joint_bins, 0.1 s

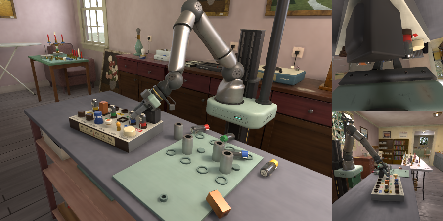R joints 40 37 41 122 54 -44 -49, 609 -133 99, 67 -41 -63, 52 85 0, 24. Torso joints 475. Base. Camera 1118 555 460, -67 -65 -37, -70 71 2

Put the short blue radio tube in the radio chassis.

128 128 128 128 127 128 129 91 128 128 128 128
